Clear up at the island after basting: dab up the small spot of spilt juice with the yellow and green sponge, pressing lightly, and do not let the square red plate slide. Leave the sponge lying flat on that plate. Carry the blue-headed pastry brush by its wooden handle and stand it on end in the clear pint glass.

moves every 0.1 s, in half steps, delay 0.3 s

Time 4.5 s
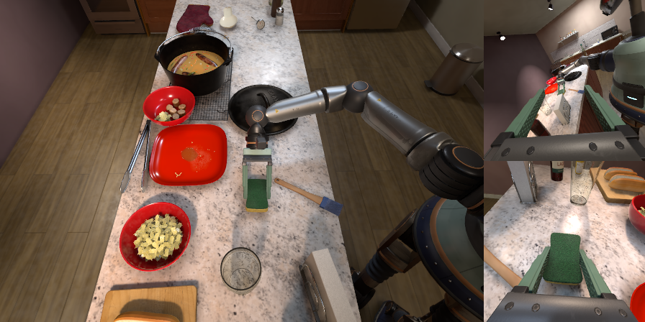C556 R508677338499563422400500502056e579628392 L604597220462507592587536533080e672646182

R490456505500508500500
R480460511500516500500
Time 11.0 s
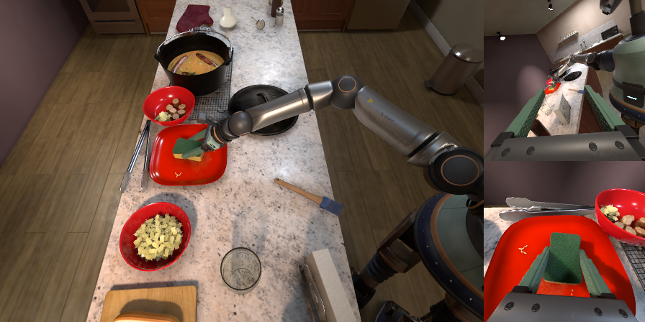C556 R451675383423563511514500599055e565614382 L604597220462507592587536533080e672646182

R510464517
R505482510
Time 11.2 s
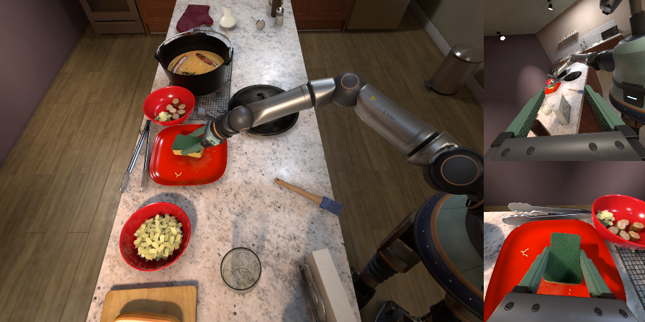C556 R452668385423562511515500599055e568612385 L604597220462507592587536533080e672646182

hold
hold
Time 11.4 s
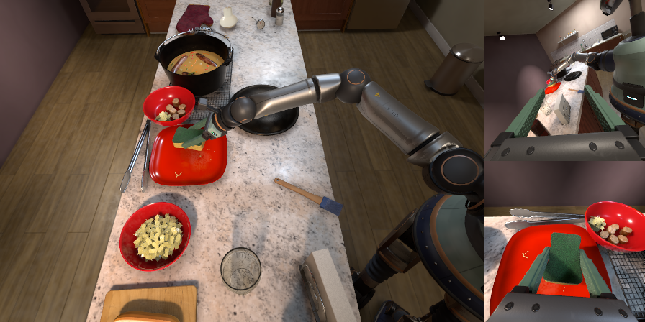C556 R453664386423562511515500599055e570612385 L604597220462507592587536533080e671646182

hold
hold
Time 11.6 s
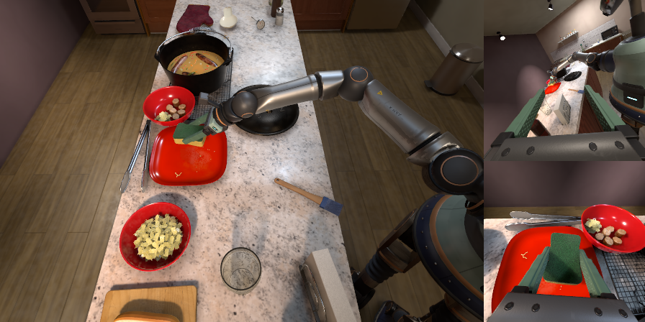C556 R454661388423563511515500599055e571611386 L604597220462507592587536533080e671646182

hold
hold
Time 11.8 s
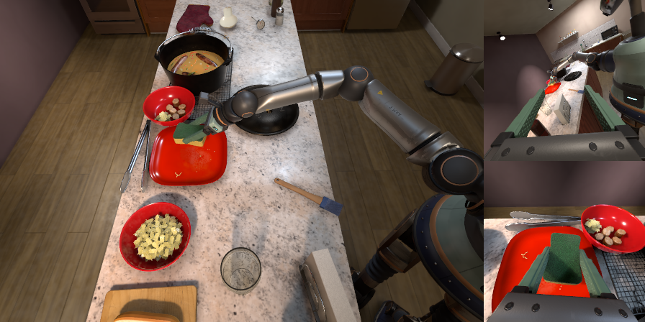C556 R454661388423563511515500599055e571611386 L604597220462507592587536533080e671646182

hold
R500498500
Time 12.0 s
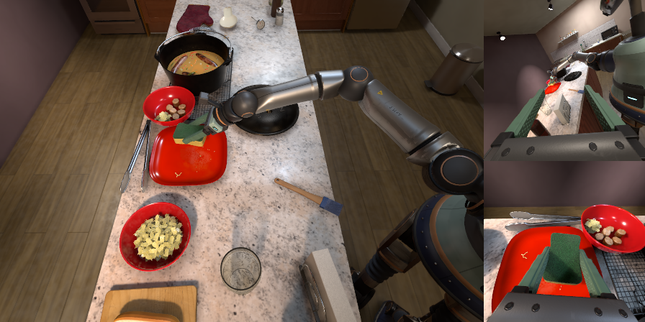C556 R454661388423562511515500599055e571611386 L604597220462507592587536533080e671646182

hold
R500504500
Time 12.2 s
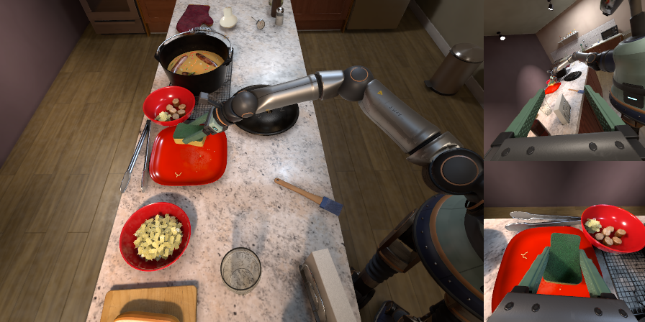C556 R454661388423562511515500599055e571611386 L604597220462507592587536533080e671646182

R500514500
R500528500
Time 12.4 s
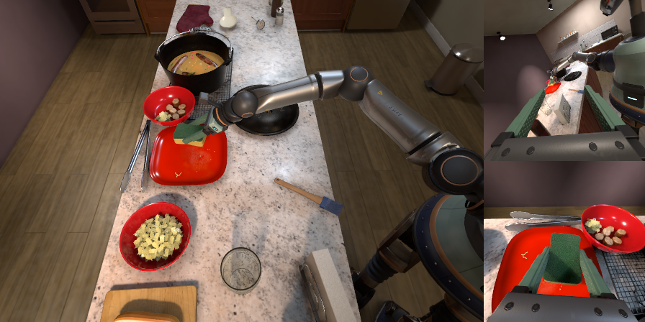C556 R454661388423563511515500599055e571611386 L604597220462507592587536533080e671646182

R500546500
R498554499
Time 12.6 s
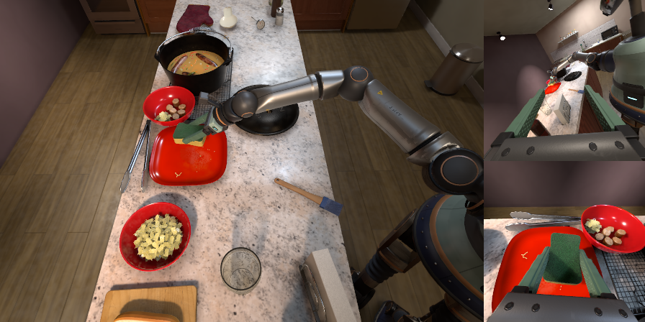C556 R454661388423562511515500599055e571611386 L604597220462507592587536533080e671646182

R498548499
R500536500
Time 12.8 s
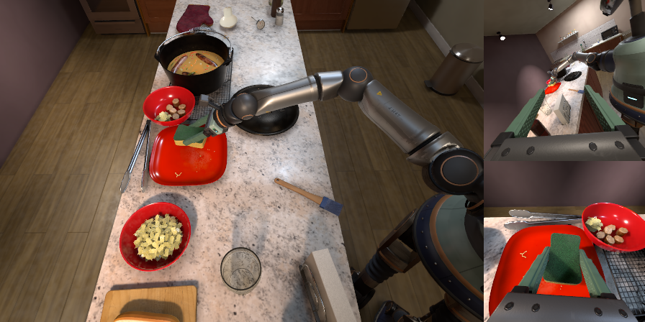C556 R454664388423563511515500599055e570611386 L604597220462507592587536533080e671646182

R501520502
R500510500
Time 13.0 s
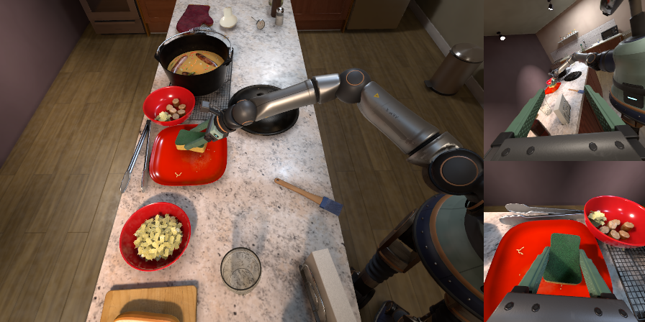C556 R453670388423562511514500599055e569613385 L604597220462507592587536533080e671646182

R500504500501500498500
hold
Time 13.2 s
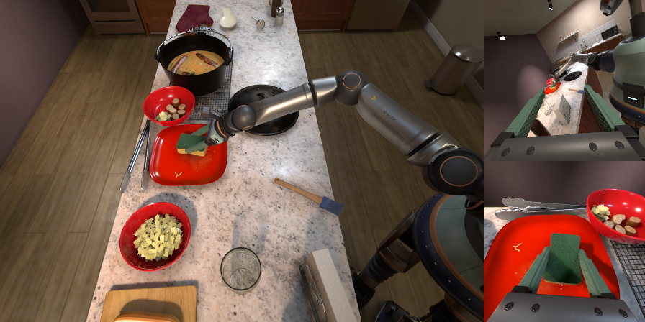C556 R453675388423562511514500599055e568613384 L604597220462507592587536533080e671646182

hold
hold
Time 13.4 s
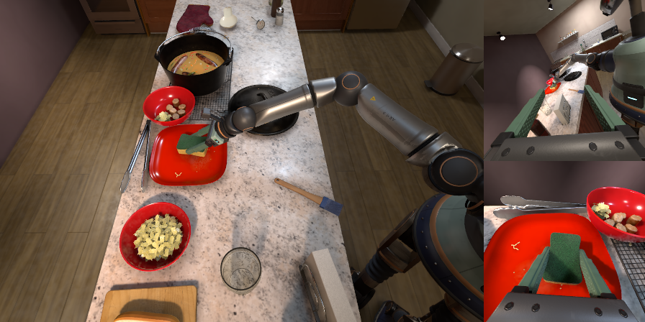C556 R454675388423562511514500599056e567614384 L604597220462507592587536533080e671646182

hold
hold
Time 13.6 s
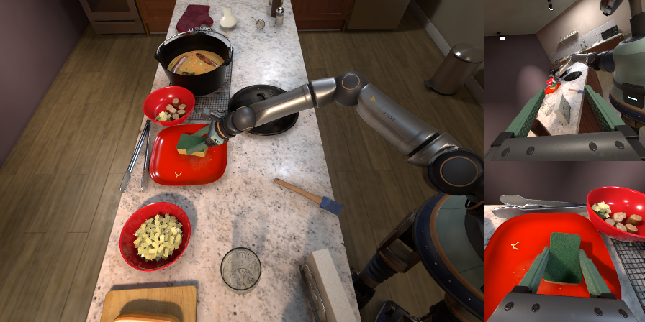C556 R454676388423563511514500599056e567614384 L604597220462507592587536533080e671646182

hold
R500502500
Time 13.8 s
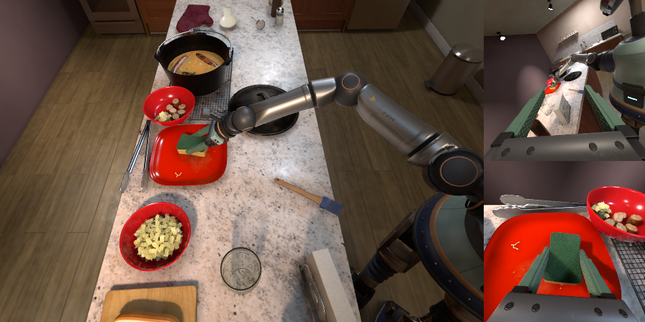C556 R454676388423563511514500599056e567614384 L604597220462507592587536533080e671646182

hold
hold
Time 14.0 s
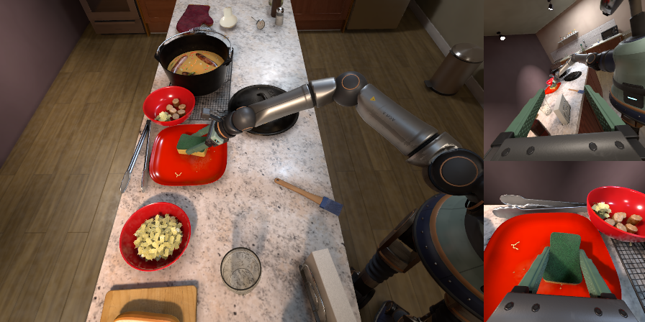C556 R454676388423563511514500599056e567614384 L604597220462507592587536533080e671646182

R500502500
hold
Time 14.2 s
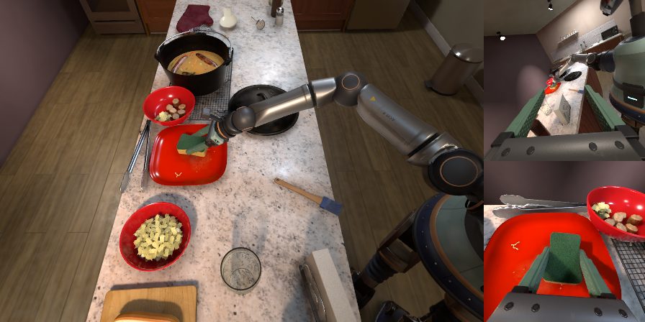C556 R454676388423563511514500599056e567614384 L604597220462507592587536533080e671646182

hold
hold
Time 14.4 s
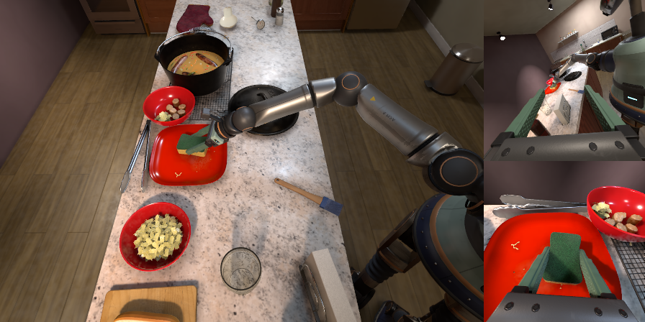C556 R454676388423563511514500599056e567614384 L604597220462507592587536533080e671646182

hold
hold
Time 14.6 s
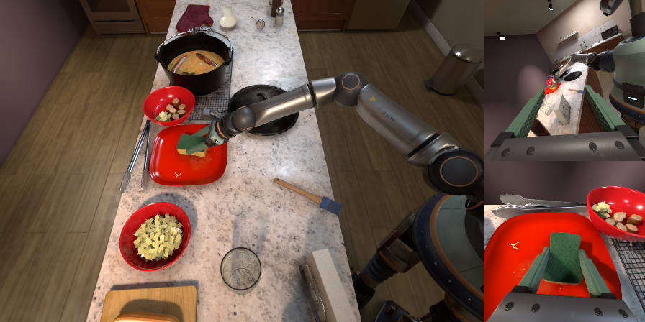C556 R454676388423563511514500599056e567614384 L604597220462507592587536533080e671646182

hold
hold
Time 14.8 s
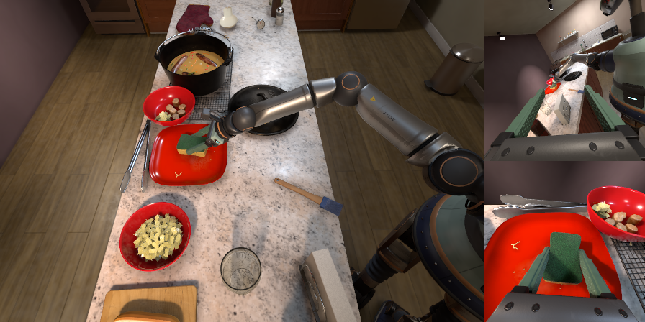C556 R454676388423563511514500599056e567614384 L604597220462507592587536533080e671646182

hold
hold
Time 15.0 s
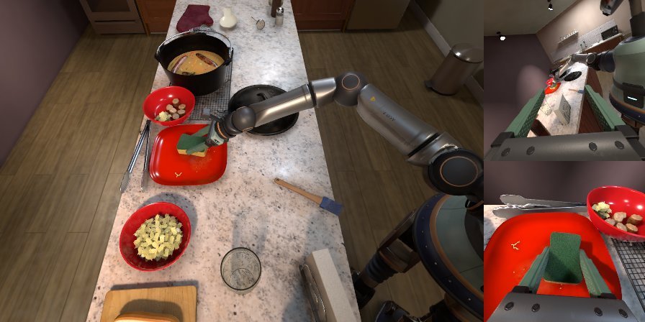C556 R454676388423563511514500599056e567614384 L604597220462507592587536533080e671646182

hold
hold
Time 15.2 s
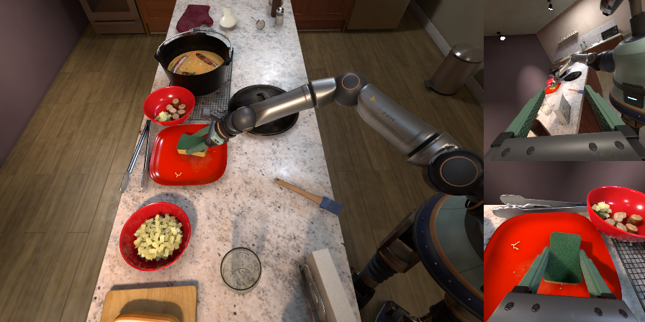C556 R454676388423563511514500599056e567614384 L604597220462507592587536533080e671646182

hold
hold
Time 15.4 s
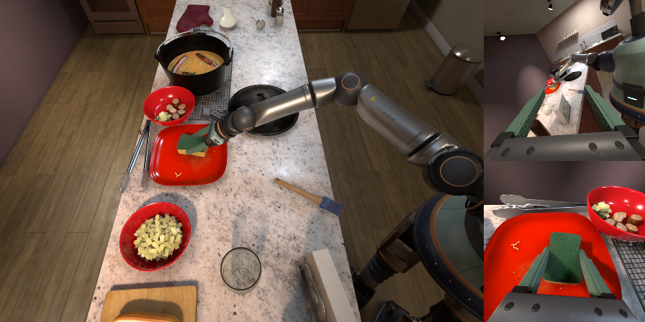C556 R454676388423563511514500599056e567614384 L604597220462507592587536533080e671646182

hold
R500502500500500500520
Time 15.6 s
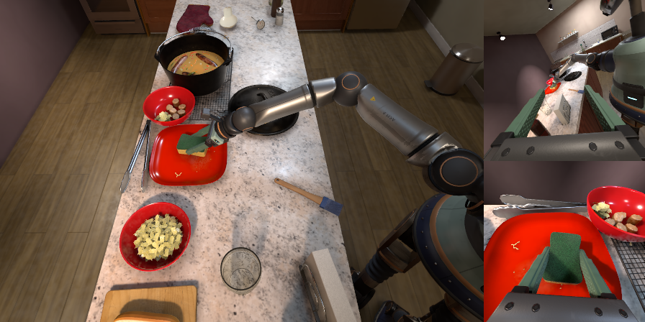C556 R454676388423563511514500599056e567614384 L604597220462507592587536533080e671646182

hold
hold
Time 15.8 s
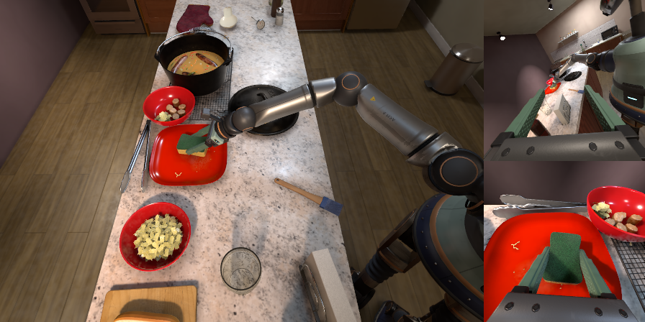C556 R454676388423563511514500599056e567614384 L604597220462507592587536533080e671646182

hold
hold
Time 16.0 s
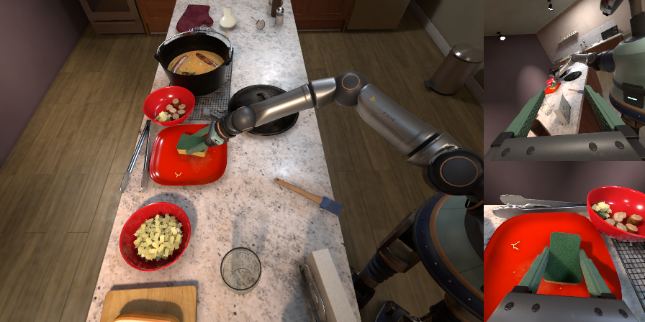C556 R454676388423563511514500599059e567614384 L604597220462507592587536533080e671646182

R500494500
R502486499
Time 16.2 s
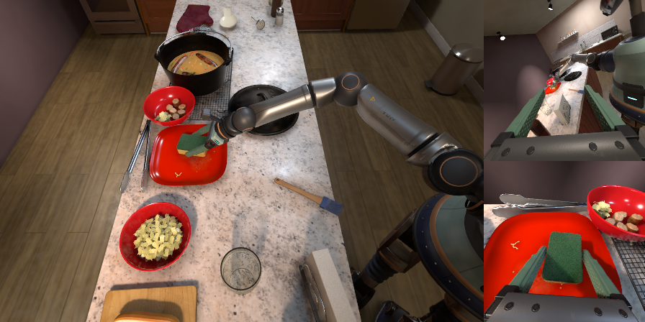C556 R454676388423563511514500599076e567614384 L604597220462507592587536533080e671646182

R509474498
R515460498
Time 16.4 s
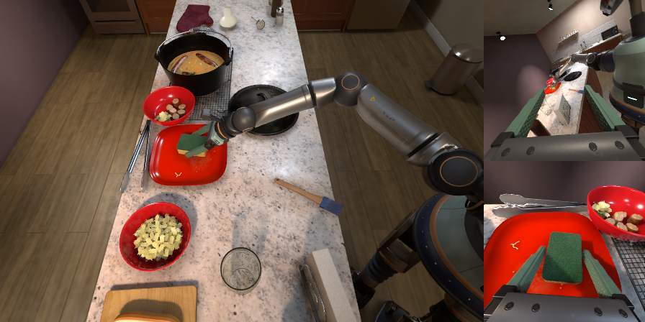C556 R454676388423563511514500599076e567614384 L604597220462507592587536533080e671646182

R525456493497502495500
R537462486495504488500
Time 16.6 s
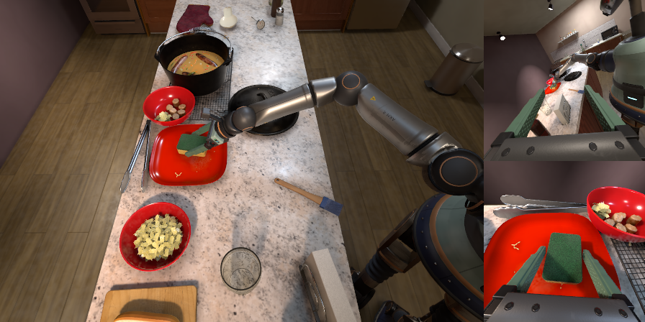C556 R454675388423563511514500599076e568613384 L604597220462507592587536533080e671646182

R552472478493506481500
R565484471493506475500
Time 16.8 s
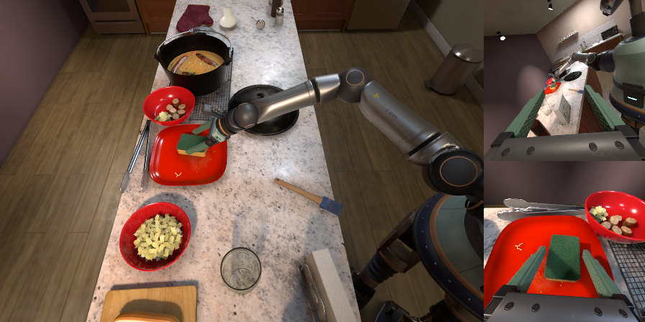C556 R455670387423563511514500599076e570611386 L604597220462507592587536533080e671646182

R570492466491508472500e524480509
R573496463490510470500e521486508
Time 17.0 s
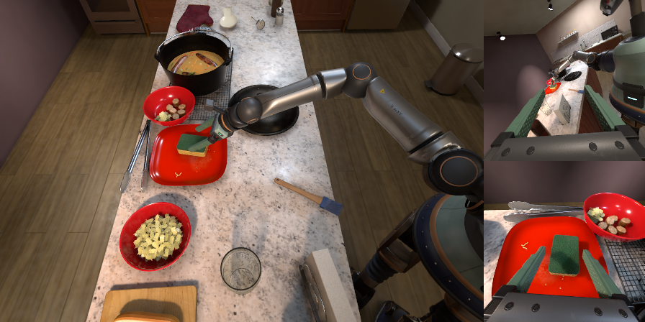C556 R459666386426566511516501599076e573608387 L604597220462507592587536533080e671646182

R576498462489510468500e517486505
R577500464489510468500e514484502
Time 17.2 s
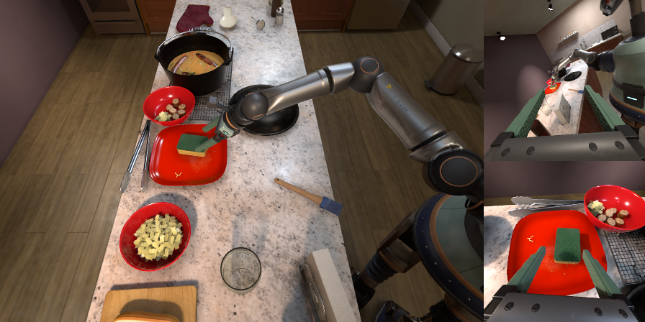C556 R466664383432573511519502598076e576605388 L604597220462507592587536533080e671646182

R577502464490510470500e510486501
R575502464490510470500e512492503
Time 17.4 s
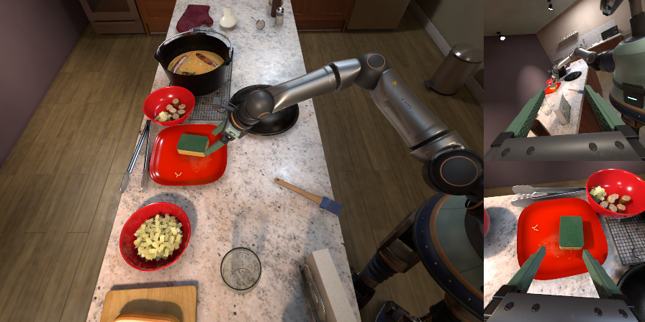C556 R474663379441580511523504597076e579604389 L604597220462507592587536533080e671646182

R575504464488508469500
R575504464488508469500
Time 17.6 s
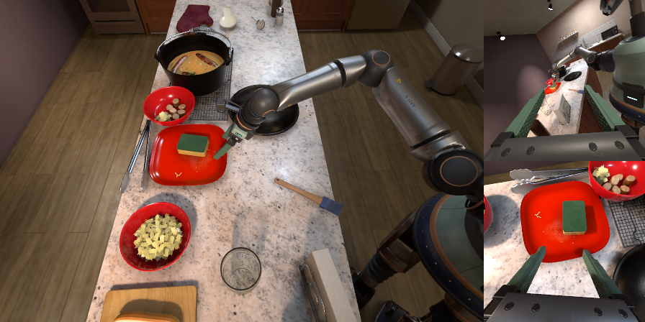C556 R483663375451587510527505596076e580602389 L604597220462507592587536533080e671646182

R578506462491510468500
R578508460491510468500
